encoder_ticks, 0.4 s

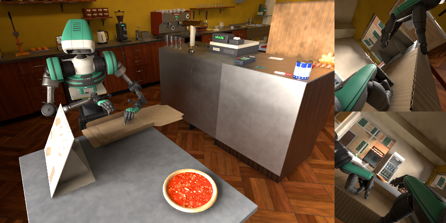R joints 38 22 -76 120 -46 -71 74, 458 81 857, 71 18 -68, 66 16 73, 96, tips 15 -17 121, 21 106 124, 4 107 125, -13 107 121, -28 104 102. L joints 12 35 -8 101 97 -48 -66, 520 155 786, 34 -49 -80, -45 67 -60, 0, tips 21 -44 80, 15 -59 127, 6 -44 74, -10 -40 66, -22 -39 59. Torso joints 197. Base. Camera 1814 -181 1532, -79 41 -46, 47 88 -3
2476,2298,1189,3409,1522,1240,2892,96,15,-17,121,21,106,124,4,107,125,-13,107,121,-28,104,102,2184,2448,1957,3199,3148,1503,1299,0,21,-44,80,15,-59,127,6,-44,74,-10,-40,66,-22,-39,59,197,0,0,2048

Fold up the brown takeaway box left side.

2496,2282,1213,3358,1550,1274,2897,83,17,9,127,21,106,124,3,107,125,-13,107,122,-28,104,102,2188,2447,1947,3185,3143,1494,1296,0,22,-44,81,20,-33,118,6,-44,74,-10,-40,66,-22,-39,60,196,0,0,2048
